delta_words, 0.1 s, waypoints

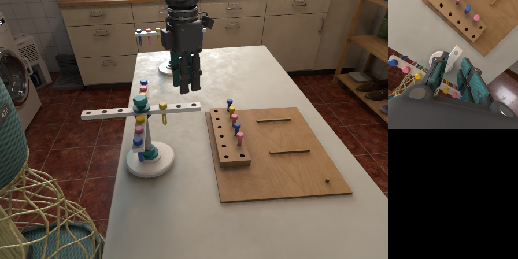R -27 319 598, 0 100 0, 43 0 -90, 30. Base. Camera 573, -2 62 79, 100 2 0

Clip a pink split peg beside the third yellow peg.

R right 13 down 3 away 1 ccw 5 B501500500
